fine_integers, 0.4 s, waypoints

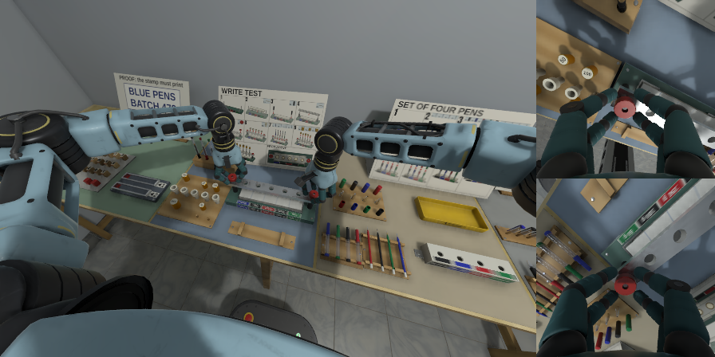R 480 -35 105, 1 0 -100, 66 75 0, 20, tips 19 -18 131, 19 19 131, -19 19 131, -19 -18 131. L 479 242 105, 0 0 -100, 45 -89 0, 21, tips 19 18 131, 19 -18 131, -19 -18 131, -19 18 131. Base. Head 15 50. Camera 129 21 568, 62 17 -77, 26 -97 0
48015,-3460,10498,11100,29345,56,2044,1901,-1806,13113,1857,1858,13139,-1857,1856,13061,-1857,-1845,13074,47942,24161,10537,30524,7235,0,2051,1855,1827,13136,1857,-1844,13088,-1857,-1834,13097,-1857,1815,13089,0,0,0,2631,8711

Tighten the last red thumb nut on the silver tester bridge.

47999,-3504,10534,-5718,30876,11,2022,1900,-1801,13116,1857,1829,13045,-1857,1850,13066,-1857,-1887,13081,47896,24154,10580,22130,22239,-48,2069,1850,1963,13170,1857,-1913,13072,-1857,-1852,13059,-1857,1787,13080,-4,-69,0,2627,8698
